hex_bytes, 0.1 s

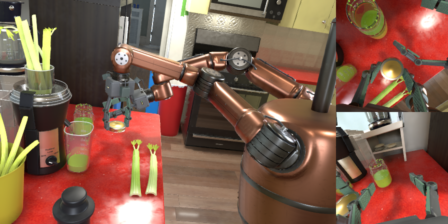R -198 482 1063, -89 38 -27, -29 0 96, 112. L -132 477 943, 0 100 0, 82 0 57, 72. Camera 569, 6 39 92, 99 -15 0

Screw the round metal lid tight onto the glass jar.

7FE7C880B80080080030387F77C74F8017FD8188A3
